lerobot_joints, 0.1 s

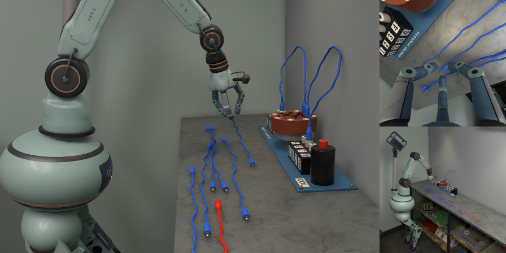R joints -8 16 117 11 26 158, 462 90 114, 22 13 -97, -91 -32 -26, 25, tips 0 -21 147, 18 10 147, -18 10 147. Torso joints 276. Base. Camera 331 -1282 432, 0 97 -25, 100 -1 -5
{"j1.pos": -7.6, "j2.pos": 16.0, "j3.pos": 116.7, "j4.pos": 11.4, "j5.pos": 26.0, "j6.pos": 158.3, "grip.pos": 18, "thumb_x.pos": 0.0, "thumb_y.pos": -20.8, "thumb_z.pos": 146.9, "index_x.pos": 17.7, "index_y.pos": 10.3, "index_z.pos": 146.7, "middle_x.pos": -17.7, "middle_y.pos": 10.2, "middle_z.pos": 146.8, "t1.pos": 275.9, "forward.pos": 0.0, "left.pos": 0.0, "turn_left.pos": 0.0}

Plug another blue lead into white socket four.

{"j1.pos": -8.5, "j2.pos": 19.6, "j3.pos": 111.4, "j4.pos": 15.8, "j5.pos": 37.6, "j6.pos": 164.4, "grip.pos": 18, "thumb_x.pos": 0.0, "thumb_y.pos": -20.7, "thumb_z.pos": 146.9, "index_x.pos": 17.6, "index_y.pos": 10.3, "index_z.pos": 146.8, "middle_x.pos": -18.0, "middle_y.pos": 10.3, "middle_z.pos": 146.9, "t1.pos": 275.9, "forward.pos": 0.0, "left.pos": 0.0, "turn_left.pos": 0.0}
